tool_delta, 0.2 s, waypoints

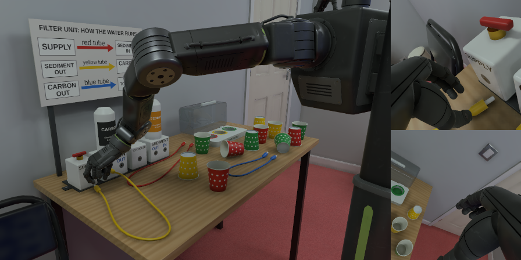R 540 -155 1241, 0 100 0, -55 0 84, 81, tips 13 -10 103, 18 89 104, 3 90 105, -11 90 102, -24 88 86. L -289 367 765, -18 97 16, 80 5 60, 24, tips 13 -21 105, 20 -58 105, 6 -58 105, -9 -34 55, -18 -33 50. Base. Camera 418, 0 27 96, 100 -1 0

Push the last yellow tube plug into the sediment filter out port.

R500500500500500500500 L501500525501504499499t500500500m500500501r500500499l500500500 B500500500
